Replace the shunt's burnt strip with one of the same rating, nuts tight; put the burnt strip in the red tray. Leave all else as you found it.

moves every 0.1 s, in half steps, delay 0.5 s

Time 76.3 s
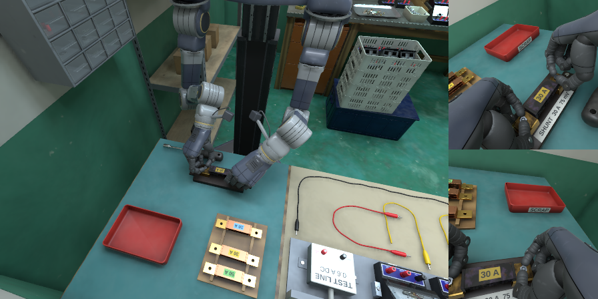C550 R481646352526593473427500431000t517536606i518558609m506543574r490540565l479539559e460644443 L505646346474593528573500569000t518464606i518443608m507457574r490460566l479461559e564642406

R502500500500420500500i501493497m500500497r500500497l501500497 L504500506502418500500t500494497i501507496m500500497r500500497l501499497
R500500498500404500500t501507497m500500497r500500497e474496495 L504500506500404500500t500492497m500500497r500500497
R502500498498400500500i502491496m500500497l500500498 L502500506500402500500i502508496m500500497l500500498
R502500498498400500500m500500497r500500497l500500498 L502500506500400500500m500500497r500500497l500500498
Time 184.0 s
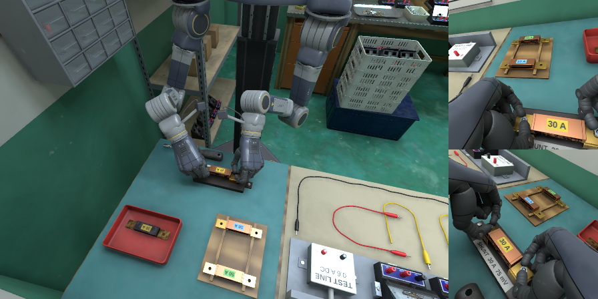C550 R482646352536593511528500404000t518535607i519556608m506543574r491540566l479539560e443639436 L505646345464593490472500596000t518465607i518444609m506456574r490460566l478461559e565645418

R502500506500598500500t501505498i501494497m500500497r500500497 L498500500500600500500m500500497l500500498
R504500506500596500500t500506498i501493497m500500497r500500497l501501498 L496498500498598500500m500500497r500500497l500500498
R504498504498566502500i501492496m500500497r500501497l500501498e489492462 L498498502498566502500
R502498504498526502500t501507497m500500497l500501498 L500498502498526502500i500509495m500500497r500499497l500499498
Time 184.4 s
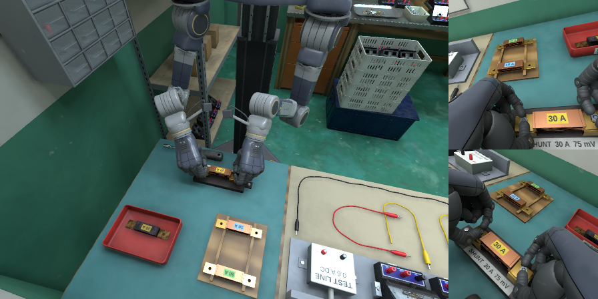C550 R482647352537593500500500400000t517535606i519556608m506543572r491540564l479539558e449642441 L505646345463593501500499600000t518465606i520445608m506456571r490460563l479461557e566645419

Ri502491495m500500497r500501498l500501498 Lt500494497i500507496m500500497l500499498
Rm500500497r500501498l500501498 Lr500499498
R502500502502498500500t500505497i501493495 L502500502500496500500t500495497i501506497m500499498
R502500500502476500500t500502499i500497498m500500501r499500500l500499500 L502500504500476500500t500498499i500503499m500499500
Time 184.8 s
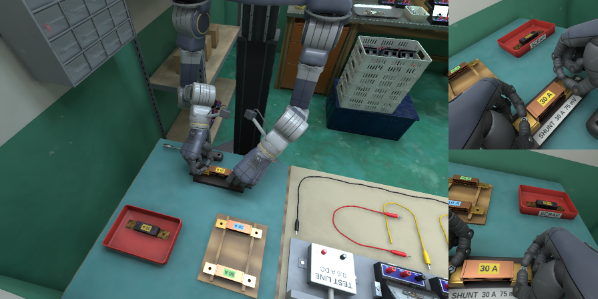C550 R481646351528593475433501426000t518536606i518557608m506543569r490540560l479539555e457644443 L505646345473593526568499574000t518465606i520445608m506456568r490460560l479460554e564643407

R502500500502448500500t500499500i500501500r500499501l500499501 L504500504500448500500t500501500i500499500m500500501r500500501l500500501
R502500500500424500500t500498500i500502500 L504500506502424498500t500502500i500498500m500501502
R502500500500406500500t500496501i500504500 L504502506502406498500t500504500i500497499
R500500498498400500500t500498500 L504500506500400500500i499497499
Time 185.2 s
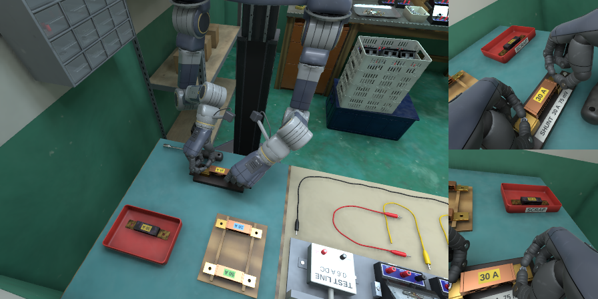C550 R481646352524593471424499435000t518536606i519556609m506543565r490541558l479541552e456643441 L505646345476593528576500565000t518465607i519445608m506456564r490459557l478459552e563642405

R500500496498398500500 L502498504498400500500t500501500
R500498496498412500500i500502500m500500503r500500502l501500502e424468449 L500498502498410500500
R498496498498450498500m500500505l501499502 L500496502498448500500i500498500m500500504r500500502l501501502
Rl501499502 L500496502498484500500m500500506l501502503
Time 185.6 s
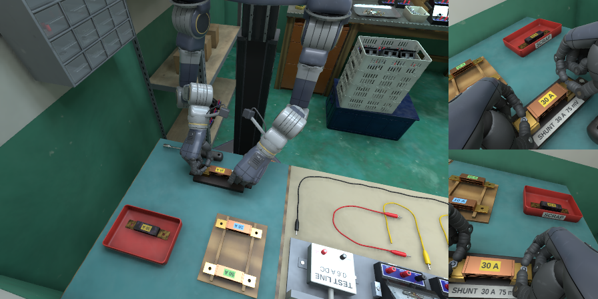C550 R482646352533593483452501412000t518535606i518558608m506543566r490541558l478540553e456644445 L505646345468593519548499588001t518466607i519443609m506456565r490459558l478459553e565644413

Ri499500500r500500502l500500502 L502498502m500500506
Lr500500502l500501502
Rr500500502 Ll500500502
Rt499501501i500498500m500500504r500500505l500500504 Lt500498500i500502500m500500503r500500505l500500504
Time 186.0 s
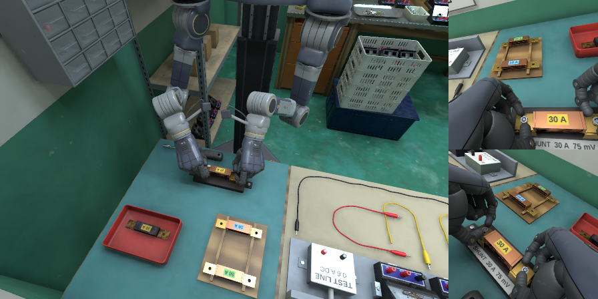C550 R482647352536593508523500403004t518533606i518561608m506543566r490541559l478540553e444640438 L505646345464593493477499597005t518468607i518440608m506456565r490459558l478459553e565645418

Rt500504501i501494500 Lt500495500i500505500
R500500500502500502500 L500500502500502500500
R500500500502502502500t500503500i501494500 L500500502500504500500i501505500
Rt500498499i501494499 L502500500t500503500i501505500
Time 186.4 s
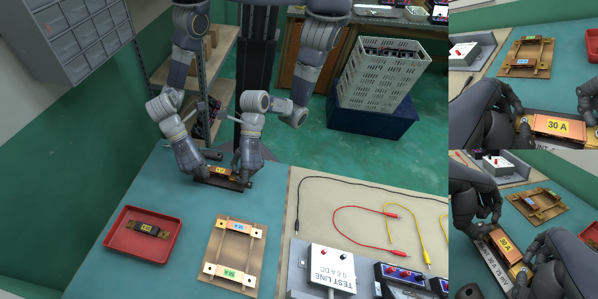C550 R482646352536593510529499404005t518533606i518562608m506543571r490541561l479539556e442639437 L505646345464593489470500595005t518468606i518438608m507456572r490459561l479461556e565645418

R502500500500502500500i500499499 L502500500500502500500t500502499i500501499
R502500502500504500500t500502498i500496497m500500498r500500498l501500499 L502500500500504500500t500498497i500503497m500500498r500500499l500499499
R500500504500532500500t500505498m500500497r500500497l501500497 L500500502500532500500t500497498m500500497r500500497l501499498
R500500506500570500500i501496498m500500497 L500500500500570500500t500496499i500503499m500500497l501500497
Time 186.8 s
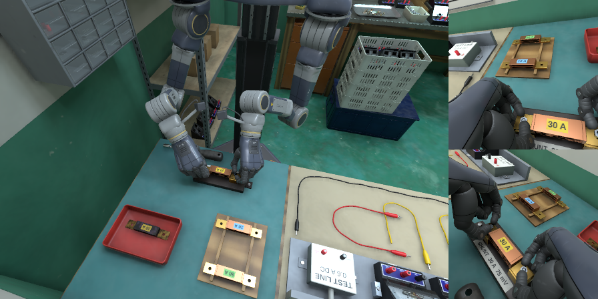C550 R482646352536593511529500404000t518535607i519557608m507543574r490541566l478539560e442639436 L505646345464593490471500596000t518465607i518442608m507457574r490459565l479461560e565645418

R502500508500592500500t500506498i501494497m500500497r500500497l500500497 L500500498500590500500i501505499m500500497r500500497l501500497
R502500506500598500500m500500497r500500497l500500498 L500500498500596500500t500495498i501506498m500500497r500500497
R502500506500598500500t501506497i501492495m500500497l500500498 L498500498500600502500t500494497m500500497l500500498
R502502506500598500500m500500497r500500497l501501498 L498500500500598502500t500493497i501507496m500500497r500500497l500500498
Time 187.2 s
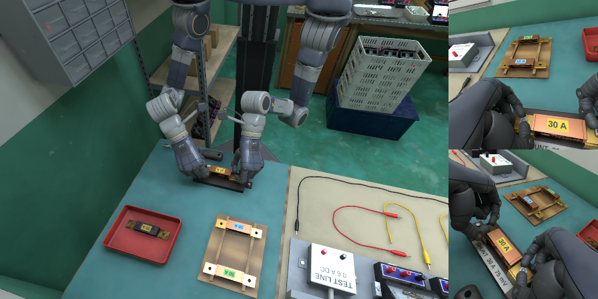C550 R482647352536593510527501404000t518534606i519555608m507543574r490541566l479539560e442639436 L505646345464593491474499596000t518466606i519444607m507456574r490459565l478461559e565645418

R502500506500570500500t501507497i502491495m500500497l501501498 L500498500498570502500
R502500504500530502500m500500497r500500497l500501498 L500498502498530500500t501492496i502508496m500500497r500499498l500499498
Rm500500497l500500498
Lm500500497r499499498l500499498
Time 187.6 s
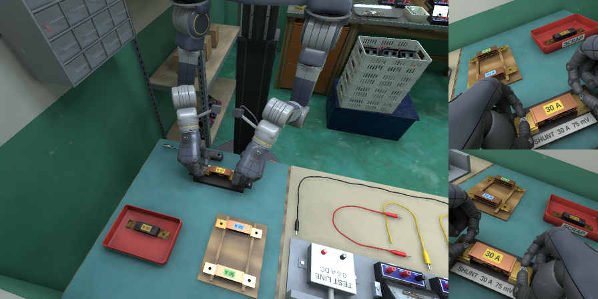C550 R481646351535593488465501406000t517535606i518556608m507543570r490541562l479539556e455644445 L505646345466593514534499594000t518465606i519444608m507456570r490459562l479461556e566645416

R502500502500498500500t500505498i501493496m500501498r499501499l500500499 Li501507496
R502500502500478500500t500502499i500497498m500501500 L502500504502480500500t500497498i500503498m500500499r500500499
R502500500500450500500t500499500i500501500m500500501r500500501l500500501 L502500506502450500500t500501500i499500500m500500502r501500501l500500501
R502500500500426500500t500498500i500502500e493502528 L504500506500424498500t500502500i499498500m500500502
